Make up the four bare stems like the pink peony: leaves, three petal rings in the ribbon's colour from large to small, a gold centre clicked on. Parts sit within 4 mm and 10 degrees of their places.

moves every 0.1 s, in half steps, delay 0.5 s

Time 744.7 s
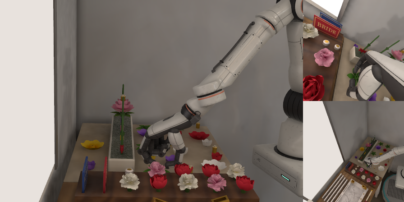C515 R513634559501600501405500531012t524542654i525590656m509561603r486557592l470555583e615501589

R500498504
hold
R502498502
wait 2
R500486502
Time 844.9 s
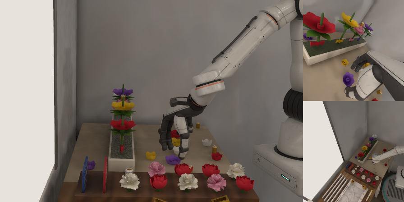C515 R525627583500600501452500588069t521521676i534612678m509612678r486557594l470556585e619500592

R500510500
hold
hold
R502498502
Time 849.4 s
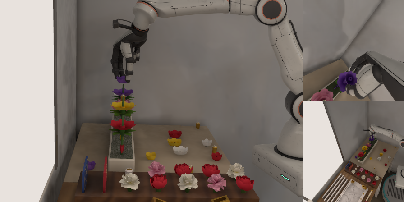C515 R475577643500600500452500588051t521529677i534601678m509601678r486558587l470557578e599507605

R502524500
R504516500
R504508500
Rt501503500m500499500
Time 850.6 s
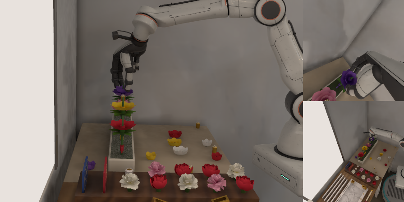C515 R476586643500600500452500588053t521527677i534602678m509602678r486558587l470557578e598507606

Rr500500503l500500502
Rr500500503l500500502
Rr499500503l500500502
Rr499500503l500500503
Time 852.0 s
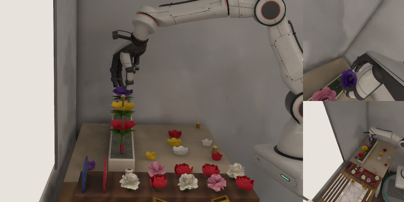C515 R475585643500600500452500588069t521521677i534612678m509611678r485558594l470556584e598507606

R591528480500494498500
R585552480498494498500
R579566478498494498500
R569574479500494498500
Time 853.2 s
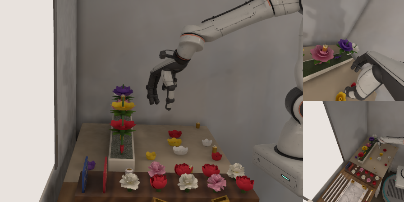C515 R515601634500600500444500583069t521521677i534612678m509611678r485558594l470556584e633498601

R506530498500500500500
R500512500
hold
hold
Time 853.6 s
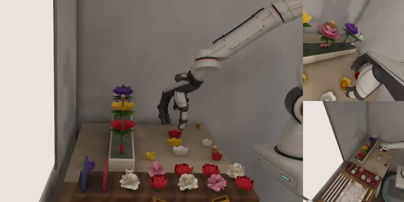C515 R527619630500600500441500581069t521521677i534612678m509611678r485558594l470556584e636498601

R500510500
R500522500
R502526500
R502522500
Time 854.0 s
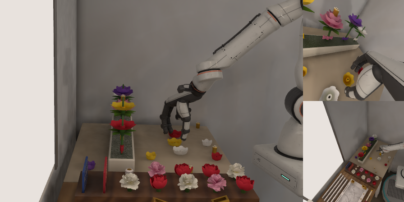C515 R529627629500600500441500581069t521521677i534612678m509611678r485558594l470556584e633498601

R500516502
R500508502
R500502500
hold
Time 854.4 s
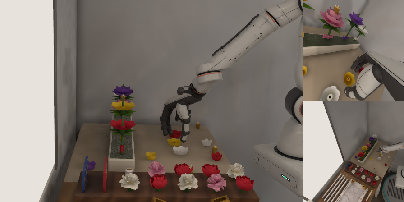C515 R529629629501600500441500581069t521521677i534612678m509611678r485558594l470556584e631498601

hold
Rt500503500i500497500m500497500
Rt500509500i500491500m500491500
Rt500512500i500488500m500487500
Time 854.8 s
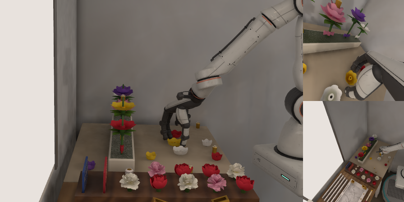C515 R529633629501600500441500581069t521521677i534612678m509611678r485558594l470556584e628498602

Rt500512500i500488500m500488500
Rt500503500i500499500m500494500
Rt500502499i500499499m500499499r500500499
R500498500r500500496l500500497
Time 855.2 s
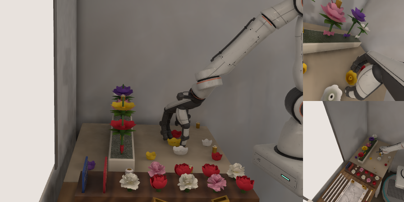C515 R529633629501600500441500581066t521523677i534610678m509609678r485558594l470556584e627498602

R500486500t500504499
R500470500t500505499i499498500m500498499r500500496l501501496
R496446494m500497499r500501496l501501497
R485428487
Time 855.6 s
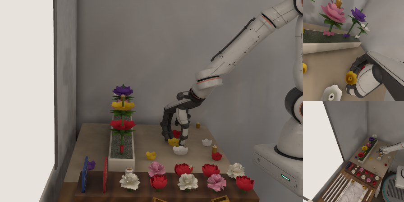C515 R529633629501600500441500581051t521529677i534601678m509600679r485558594l470556584e628498602

R469418473
R456418462
R448416456
R448418456
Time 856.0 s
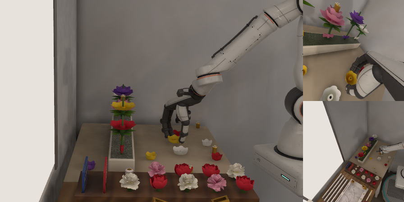C515 R528627629500600500441500581050t521529676i533601678m509600678r486558588l470557579e632498601

R450416460
R452412462
R450412462500502500500
R448418460
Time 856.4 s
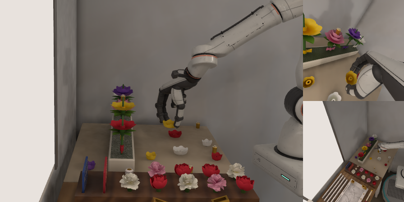C515 R519609622500600501441500581050t521529676i533601678m509600678r486558587l470557579e635498601

R442428457
R434436451
R425454446
R421470442
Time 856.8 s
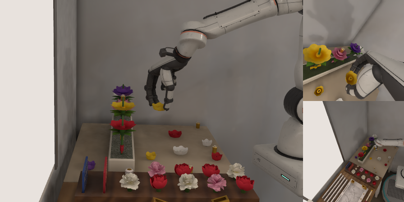C515 R510592614500600501441500581050t521529676i533601678m509600678r486558587l470557579e633498601

R427488445
R438496455
R459502470498500502500
R477506485
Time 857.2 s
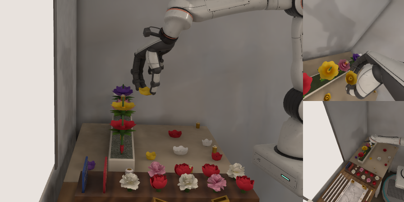C515 R496577604501600501442500582050t521529676i533601678m509600678r486558587l470557579e622499598

R492504494
hold
hold
hold
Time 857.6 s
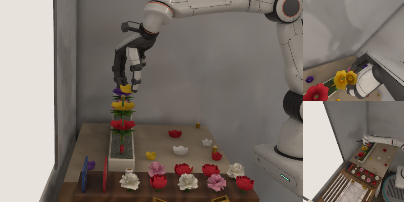C515 R482575592501600501442500581050t521529676i533601678m509600678r486558587l470557579e606504593

R500502502
R498506502498500500500
R500510502
R502512502
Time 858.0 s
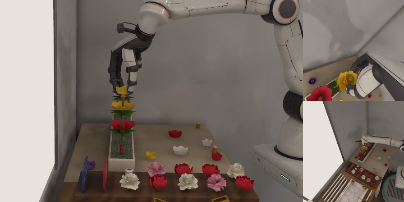C515 R479576591501600500442500582050t521529676i533601678m509600678r486558587l470557579e603505592

R502516502
R502520502
R502524502
R502526500
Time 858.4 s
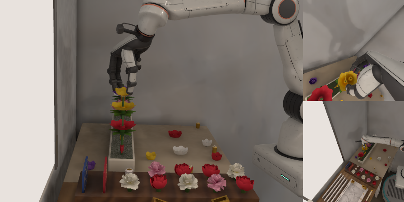C515 R479577591501600500442501582050t521529676i533601678m509600678r486558587l470557579e603505592

R504524500
R502516500
R502508502
Rt501503500i500498500m500498500r500500499
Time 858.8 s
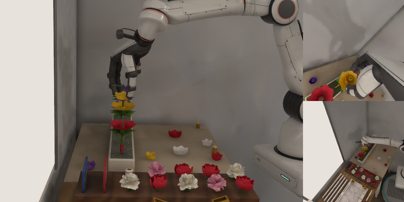C515 R479581591501600500442501582050t521529676i533601678m509600678r486558587l470557579e602506592

Rt500501500i500499500m500499500
Rt500499500i500501500m500501500r500500501
Rt500499500i500502500r500500501
R502498500t500498500i500502500m500502500
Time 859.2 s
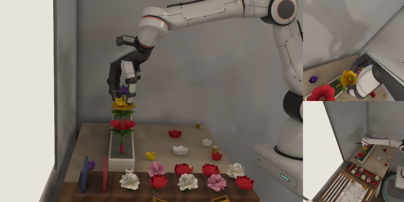C515 R479586591501600500442501582050t521529676i533601678m509600678r486558587l470557579e602506592

Rt500498500i500503500m500503500
Rt500495500i500506500m500507500l500500501
Rt500494500i500508500m500509500r500500503l500500502
Rt500496500l500500502
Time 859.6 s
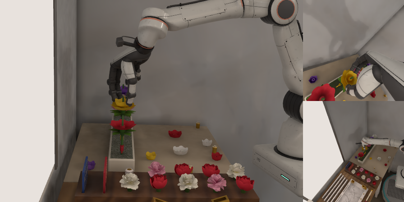C515 R479586591501600500442501582052t521528677i534602678m509601678r486558587l470557579e602506592

Rr500500503l500500502
Rr500500503l500500502
Rl500500502
Rr500499502
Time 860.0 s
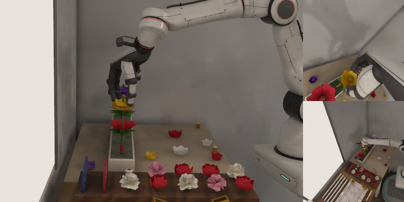C515 R479586591501600500442501582062t521524677i534607678m509607678r486558588l469557579e602506592

Rl501499501
Rl501499501
Rl501499501
hold
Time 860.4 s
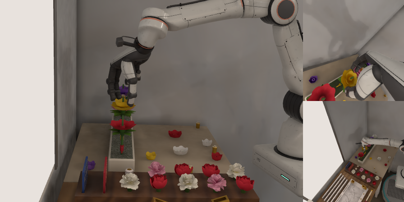C515 R479586591501600500442501582069t521521677i534612678m509612678r486558592l469557582e602506592

R502496502
R502486502
R504474502
R512466503
R524466507
R545476514
R563492519
R575516522500502500500
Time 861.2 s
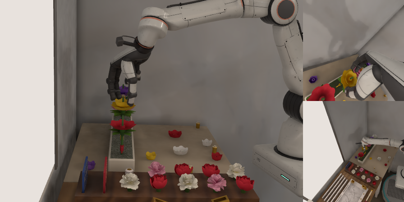C515 R479584591501600499442501582069t521521677i534612678m509612678r486557594l470556584e602506592

R579538524500504500500
R581558524500506498500
R577566522500508498500
R575570522502510498500
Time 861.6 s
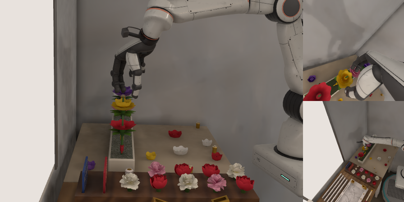C515 R484579592500600499442501581069t521521677i534612678m509612678r486557594l470556584e608503594

R575570522502510498500
R575572522502510498500
R573572523500508498500
R569576521500506500500
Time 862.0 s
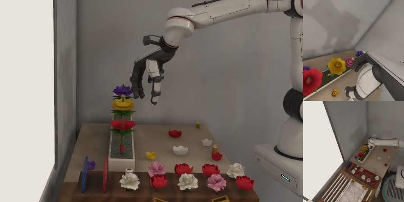C515 R501587598500600499444501583069t521521677i534612678m509612678r486557594l470556584e622499597

R563576519
R549574516
R533566510
R516550505
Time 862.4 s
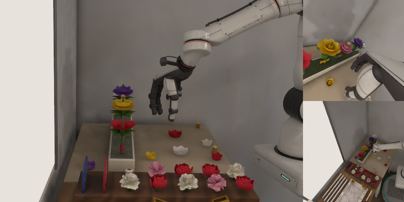C515 R517602603500600500450500587069t521521677i534612678m509612678r486557594l470556584e631498599

R506532502
R502514500
R500502500
hold
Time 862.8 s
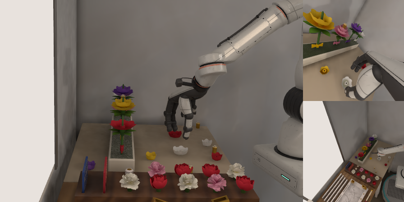C515 R531619607499600500453500588069t521521677i534612678m509612678r486557594l470556584e635498600

hold
hold
hold
hold
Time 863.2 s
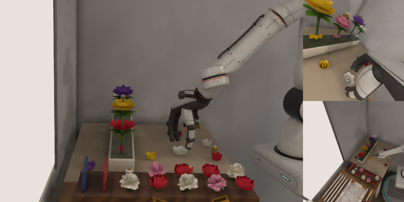C515 R533627607500600500453500588069t521521677i534612678m509612678r486557594l470556584e631498599

R498500502
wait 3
R502510500
R502522500
R502526500
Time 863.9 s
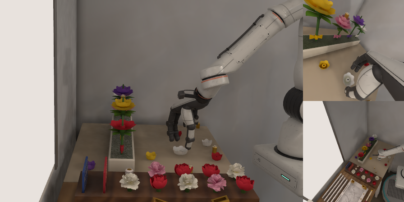C515 R532627607500600500453500588069t521521677i534612678m509612678r486557594l470556584e631498599

R502520500
R500514500
R500510500
hold
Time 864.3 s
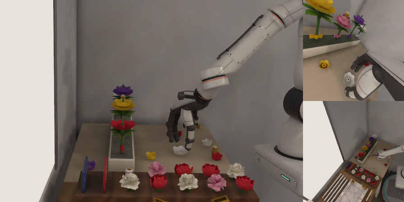C515 R532629607500600500453500588069t521521677i534612678m509612678r486557594l470556584e630498599

hold
Rt500503500i500497500m500497500
Rt500509500i500491500m500491500
Rt500512500i500488500m500487500
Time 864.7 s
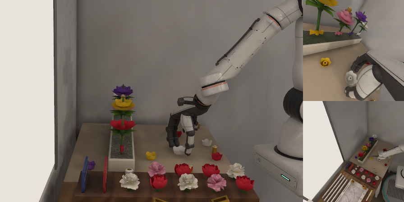C515 R532633607500600500453500588069t521521677i534612678m509612678r486557594l470556584e626498598

Rt500511500i500488500m500488500
Rt500498500i500494500m500499500
Rt501502499i500499499m500499499r500500499
R502498502t501504499r500501496l500500497
R502486502t501507499i500499499m500497499r500500496
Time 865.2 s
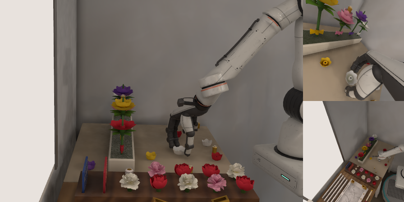C515 R532633607500600500453500588062t521525677i534608678m509608678r486557594l470556584e626498598

R500470502r500500496l501501496
R493452512r500501497
R481440529500498498500r500501497l500501498
R468432550500496498500
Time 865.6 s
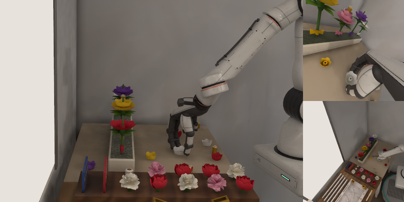C515 R532633607500600500453500588051t521527677i534600678m509601678r486557594l470556584e626498598

R457432566500494500500
R454432576502494500500
R456430578502494500500
R464428576502492502500
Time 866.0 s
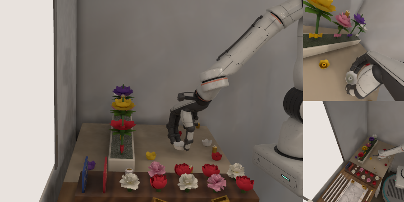C515 R532627608500600500453500588050t521529677i534601678m509601678r486557588l470556580e631498599

R467424574502492502500
R469420570502492502500
R465420570502492502500
R453430570502492502500
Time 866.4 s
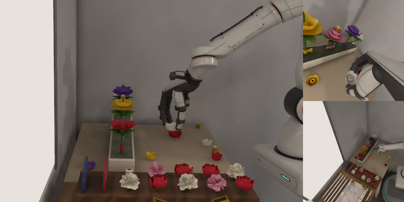C515 R522611623501600500449501586050t521529677i534601678m509601678r486558587l469557579e634498601

R439444569502492500500
R425462564502492500500
R415476562502492502500
R407490561500492502500
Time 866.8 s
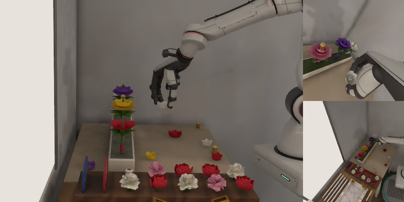C515 R515596637501600499444501583050t521529677i534601678m509601678r486558587l469557579e635498602

R409498556500494502500
R414504550502494504500
R426508542
R449510526502498504500
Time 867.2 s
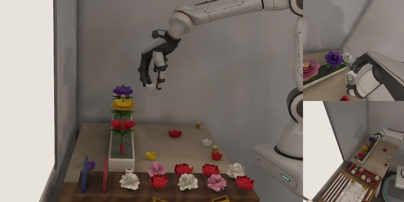C515 R502584652502600500438501579050t521529677i534601678m509601678r486558587l469557579e624499605

R471510513
R488504505
hold
hold
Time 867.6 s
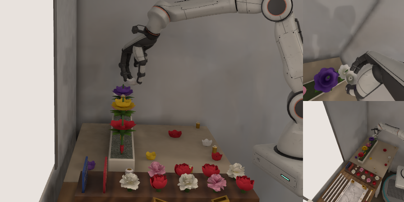C515 R482583665502600499434502575050t521529677i534601678m509601678r486558587l469557579e605505612

hold
hold
hold
R504498498
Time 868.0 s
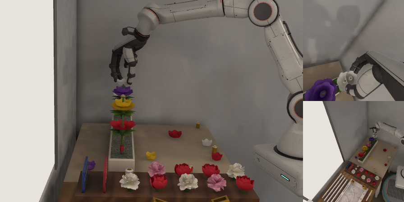C515 R474585669502600500433501575050t521529677i534601678m509601678r486558587l469557579e597509615

R504498496
hold
hold
hold
R502500500498500500500
